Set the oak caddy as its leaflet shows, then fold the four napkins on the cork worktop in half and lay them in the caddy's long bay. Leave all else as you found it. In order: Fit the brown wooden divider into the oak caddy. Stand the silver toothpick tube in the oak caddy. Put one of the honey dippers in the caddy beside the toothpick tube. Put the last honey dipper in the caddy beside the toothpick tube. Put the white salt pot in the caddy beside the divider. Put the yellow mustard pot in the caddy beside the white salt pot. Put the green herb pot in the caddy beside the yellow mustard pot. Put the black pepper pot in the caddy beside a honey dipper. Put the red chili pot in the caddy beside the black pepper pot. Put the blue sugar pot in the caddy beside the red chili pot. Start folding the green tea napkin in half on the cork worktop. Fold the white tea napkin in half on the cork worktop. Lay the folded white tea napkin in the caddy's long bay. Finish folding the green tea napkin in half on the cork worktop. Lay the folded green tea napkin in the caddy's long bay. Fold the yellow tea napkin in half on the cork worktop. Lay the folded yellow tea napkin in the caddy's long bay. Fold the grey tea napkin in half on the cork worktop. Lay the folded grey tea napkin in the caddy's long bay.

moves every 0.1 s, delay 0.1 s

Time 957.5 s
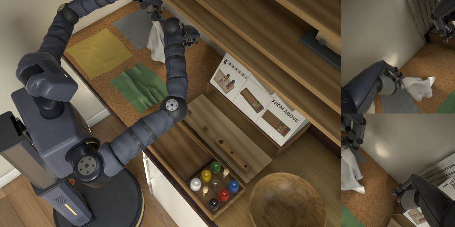C560 R516771489500600500564500577000t516551617i526553626m505541620r490541561l479540555e504740391 L483768529500600500413500450000t517450621i528444626m502450623r490457556l478458551e391757521

Rt495492502i501503500
Rm499509506
hold
hold
Rt495493502
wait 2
R500501499501500501500i502504501m498509505 L500499499
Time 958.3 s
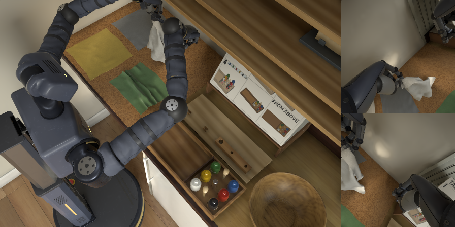C560 R516771489500600500564500577000t516549617i526552626m505541621r490541561l479540555e504740391 L483768529500600500413500450000t517450621i528444626m502450623r490457556l478458551e391757521

R500502499502500502500t496495501i502505501 L499497499501501498500
R501505498503500504500t496493501i503507501m498510505r500500501l500500501 L499495498502502497500
R501507497505499506500t496487502i502507501m499511503r500500502l500500502 L499494498503502496500
R501508497506499508500t496484503i502511502m499511502r500501503l500500503 L499493497503503494500
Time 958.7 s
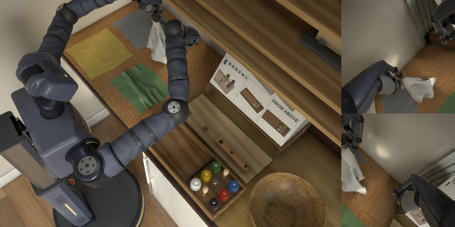C560 R516773489495600505564500577000t513542618i527555627m503552626r490541562l479540556e506742388 L483766528504600503412505452000t517450621i528444626m502450623r490457556l478458551e389758521

R501509496507499509500t499487503i500509502r500500502l500500502 L499492497503504493500
R501511496508499509500t501492503i499507501m501507500r500500502l500500502 L498492498503504494500
R500511496508499509500i499505500m501504499l500499501 L498492497503503494500
R500510497507499509500t502497502i498503498m502505499r500499501 L498492497503503493500
